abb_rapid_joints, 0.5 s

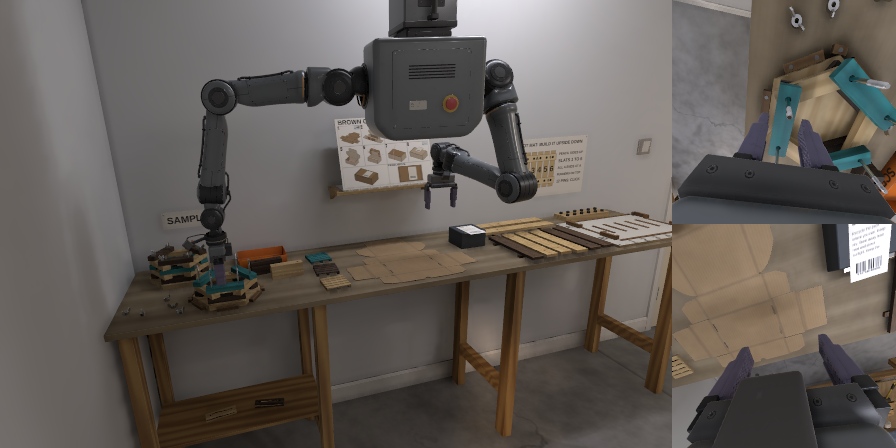R joints -25 8 -15 134 2 -108 15, 263 -184 230, 0 0 -100, 0 -100 0, 94. L joints 2 93 -89 87 -3 5 6, 57 654 98, 0 0 -100, 99 11 0, 42. Torso joints 773. Base. Camera -1219 447 620, 95 -14 -28, -15 -99 -5
T_ROB_R: MoveAbsJ [-25.1,8.2,-15.2,134.0,2.4,-107.8,14.9], vmax, fine, tool0;
T_ROB_R: g_MoveTo 94.0;
T_ROB_L: MoveAbsJ [2.0,93.1,-88.7,87.4,-3.2,5.4,6.3], vmax, fine, tool0;
T_ROB_L: g_MoveTo 42.0;
Set_torso [772.7];
Set_base [0.0,0.0,0.0];

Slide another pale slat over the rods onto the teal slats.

T_ROB_R: MoveAbsJ [-25.0,8.2,-15.2,134.3,2.4,-108.1,14.9], vmax, fine, tool0;
T_ROB_L: MoveAbsJ [9.0,102.9,-83.8,105.8,-15.0,-2.4,9.7], vmax, fine, tool0;
Set_torso [771.0];
Set_base [0.0,-0.1,0.0];
